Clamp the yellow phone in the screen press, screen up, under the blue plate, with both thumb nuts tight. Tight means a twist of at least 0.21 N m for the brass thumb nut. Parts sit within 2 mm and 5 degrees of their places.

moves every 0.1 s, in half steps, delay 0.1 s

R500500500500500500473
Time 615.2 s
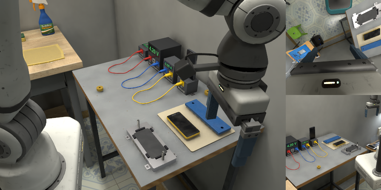C536 R538581332500600500484500599110e451488344

R499506512500492500500
R499514530500480500500
R497526553500466500500
R497534571500454500500
R496538581500446500500
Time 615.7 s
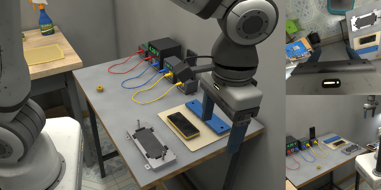C536 R537585340500600500466500594083e452488345

R496540583500444500500
R496540583502444500500
R496542583502444500500
R498542585500444500500
R496540585500444500500
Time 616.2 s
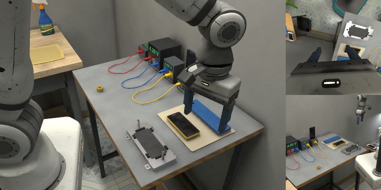C536 R536597365500600499420500561083e458489352

R496540585502444500500
R496540583502444500500
R496540583500446500500
R496540583500446500500
R496542583502444500500
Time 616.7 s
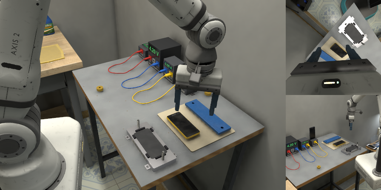C536 R535608388500600499401500513083e465493361

R498544581502444500500
R498548577502444500500
R497556573502446500500
R498562557500450500500
R500564536500458500500
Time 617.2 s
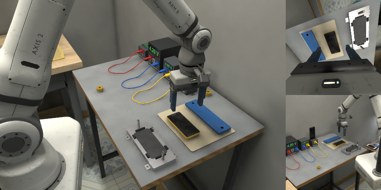C536 R534621406500600500405500467083e473498370

R500556518502472500500
R499544506
R498530500
R500518498
R502508500
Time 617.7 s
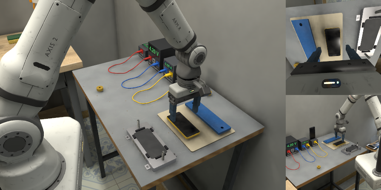C536 R534633409500600500412500452083e480505377

R500504500
hold
hold
R500502500
R498516500
R498530502
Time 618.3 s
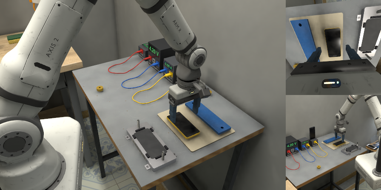C536 R534634409500600500412500452083e481506378

R498536502
R498536502
R498530500
R500520500
R500510500
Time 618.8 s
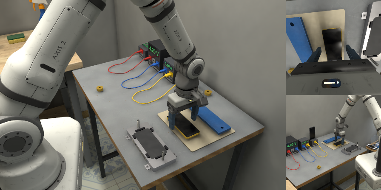C536 R533643410500600500412500452083e485510380

hold
R500500500
hold
R500500498500500500471
hold
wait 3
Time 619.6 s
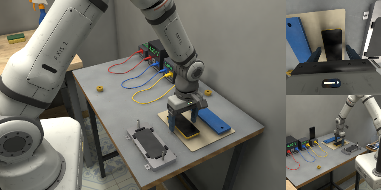C536 R533644410500600500412500452083e486510381

hold
hold
hold
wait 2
R500496500500500500494
R500474500
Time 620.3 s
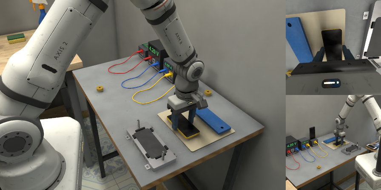C536 R533644410500600500412500452058e486510381

R496450498
R479434486
R457432470
R435454454
R420482444
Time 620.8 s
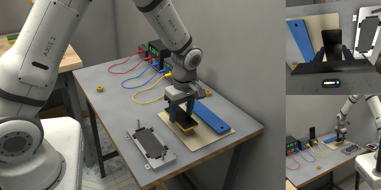C536 R527630405500600501412501452058e473499373

R413498438
R414504440
R427516449
R446532463
R472540479
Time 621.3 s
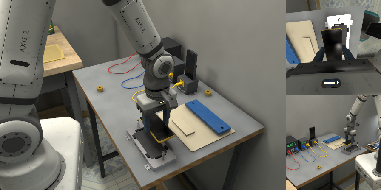C536 R508631391500600501412501452058e464494366

R489536493
R498524500
R500514500
R500506500
hold
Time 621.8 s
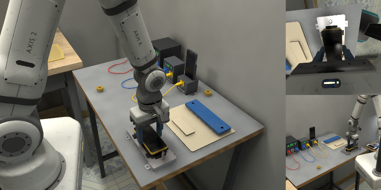C536 R504639389500600500412500452058e469496369

hold
hold
R500500498
R500502498
R500504498
R500506500
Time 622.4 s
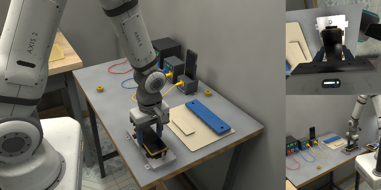C536 R504640389500600500412500452058e469496369

R500508500
R500510500
R500510500
R500508500
R500506500
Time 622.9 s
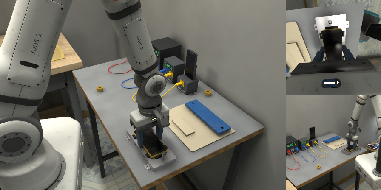C536 R504642389500600500412500452058e472498370

hold
hold
R500498500
hold
hold
R500500500
R500500500500500500521
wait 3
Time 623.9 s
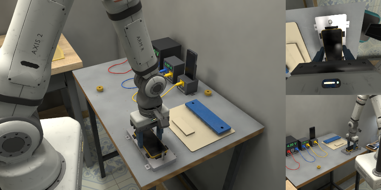C536 R504643389500600500412500452068e472498370

hold
hold
R500492500
R498470500
R506444503
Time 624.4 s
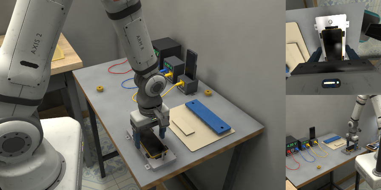C536 R504641389500600500412500452079e472498370

R523426512
R547430524
R572458537
R591484545
R597498549
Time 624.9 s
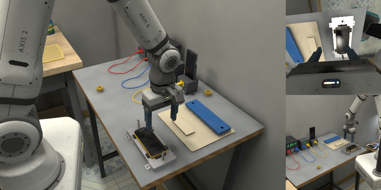C536 R518627396500600500412500452079e467495368

R597500551
R597500551
R597500549
R595500549
R591502547
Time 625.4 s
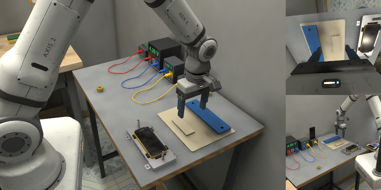C536 R542627408499600500412499452079e480504374

R583504542
R565510532
R542518520
R521522510
R506516503
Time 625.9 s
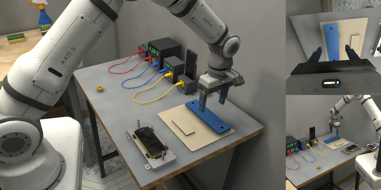C536 R559630417500600500412500452079e493516381

R500510500
R498504500
hold
hold
R496518504
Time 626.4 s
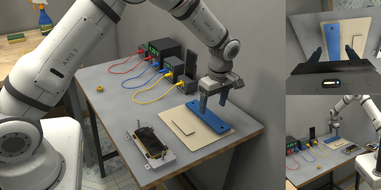C536 R559632417500600500412500452079e493517381

R495538511
R495548511
R497544508
R496536502
R498526500
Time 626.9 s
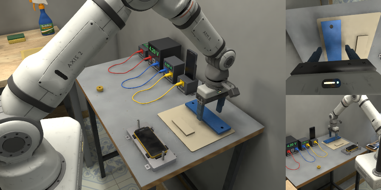C536 R558642419500600500412500452079e497522384

R500514500
hold
hold
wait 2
R500498500500500500470
hold
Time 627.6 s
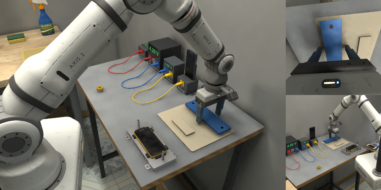C536 R558644419500600500412500452079e498523385

hold
hold
hold
hold
R500496500
R500474500
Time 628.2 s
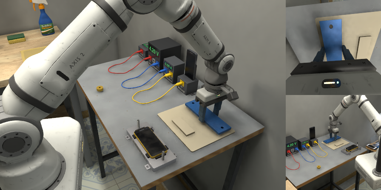C536 R558644419500600500412500452056e497523385

R498446498500500500490
R483420490
R466412479
R440438464
R417470450
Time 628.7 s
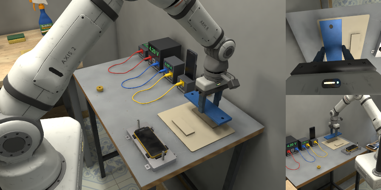C536 R555630417500600500412500452055e490514381

R406492443
R406496441
R406498441
R404498441
R404498441
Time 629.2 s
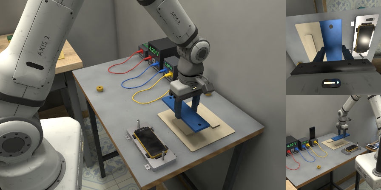C536 R531626402500600501412500452055e475500371

R406500443
R416504448
R429508455
R453518471
R477526486
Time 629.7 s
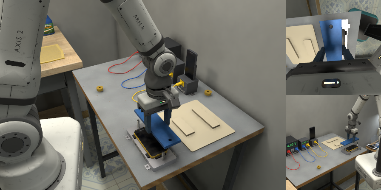C536 R507628387500600501412500452055e461492363

R494522497
R498512500
R498504500
hold
hold
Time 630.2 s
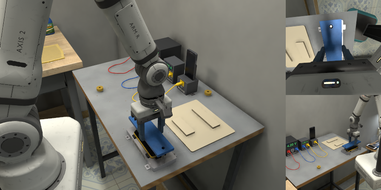C536 R505632386500600500412500452055e463493364

hold
hold
R500500500
hold
R500504500500502500500
R500506500
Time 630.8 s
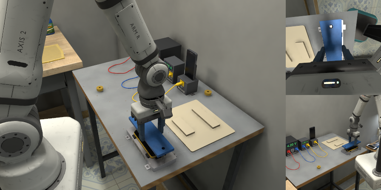C536 R505633386500600500412500452055e464493364

R500508500
R500508500
R500508500
R500508500
R500508500
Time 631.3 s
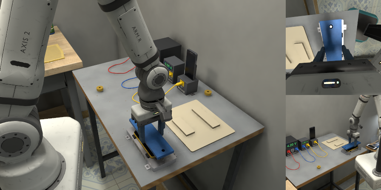C536 R505635386500600500412500453055e466494366

R500508500
R500508500
R500510500
R500510498
R500508500
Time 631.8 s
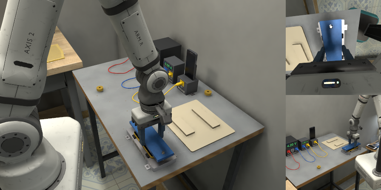C536 R505638386500600500412500453055e469496367

R498506500
R498508500
R500506500
R500502500
hold
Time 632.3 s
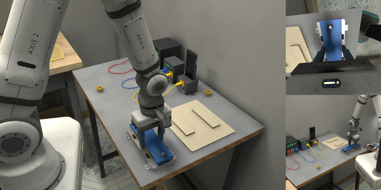C536 R505640386500600500412500453055e471497368

hold
R500498500
hold
hold
hold
R500500500500500500511
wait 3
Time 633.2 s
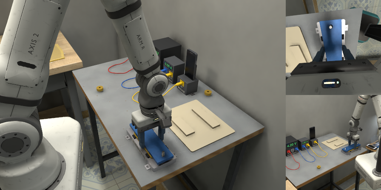C536 R505640386500600500412500453062e471497368

hold
hold
R500490500
R500466500
R491442509500494500500
R475428535500484500500
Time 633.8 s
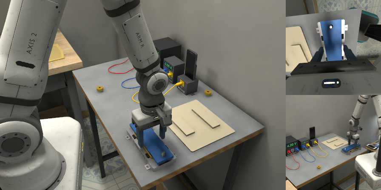C536 R505636386500600500412500453066e465494365

R458434564500476500500
R445464590500474500500
R434490605500472500500
R431500611500472502500
R431502609500472502500
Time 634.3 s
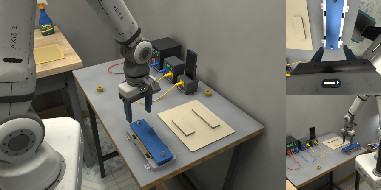C536 R494625404501600500423500436066e453490368

R431502609502472500500
R429502612502472500500
R429502612500472502500
R431500611500472502500
R431502611502472502500
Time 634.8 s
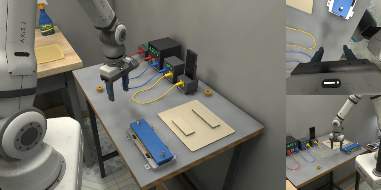C536 R475625433501600499442500418066e447493382

R431502609502472502500
R431502609502472502500
R436506603500474502500
R444514588500478500500
R458526566502484500500
